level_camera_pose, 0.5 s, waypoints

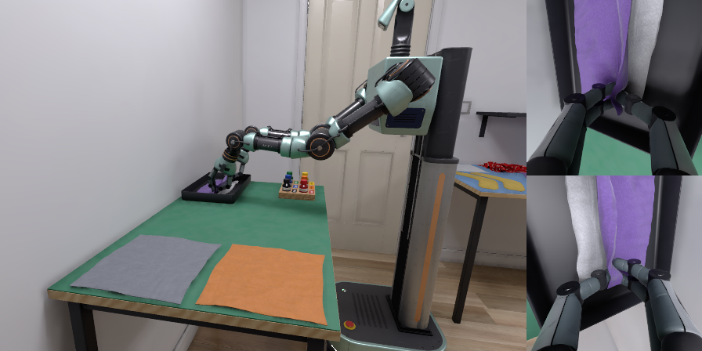R -156 344 1333, -45 89 -5, -88 -44 16, 0, tips 0 -6 142, 12 7 144, -12 7 145. L -190 345 1140, -41 89 22, 88 44 -15, 0, tips 0 10 143, 12 -2 146, -12 -3 144. Base. Camera 386, 0 24 97, 100 -2 0
R461586583455589495412456516000t500500500i500500500m500500500 L452586535459589522588544485000t500500500i500500500m500500500 B500500500

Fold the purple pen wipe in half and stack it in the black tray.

R464586583463593492408464516000t500516491i500487494m500485493 L455586534468593520592536484000t500482491i500517491m500513494
